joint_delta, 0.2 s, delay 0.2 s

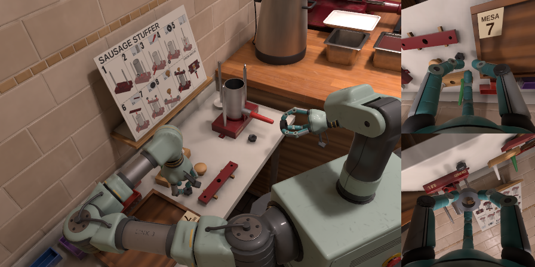R joints 63 72 -85 120 67 -8 -24, 510 -200 113, 61 71 -35, -23 58 78, 40, tips 0 -27 146, 25 14 146, -24 14 146. L joints 78 60 -70 129 125 -116 68, 409 257 124, 13 -8 -99, -77 62 -15, 17, tips 0 17 146, 14 -9 146, -14 -8 146. Torso joints 360. Base. Camera -218 365 921, 70 -22 -68, -38 -92 -10

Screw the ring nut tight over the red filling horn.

R187430758423606671423486t500518492i477487488m523488489 L498500500500498501500499t500499500i500500500m500500500 T501 B500500500
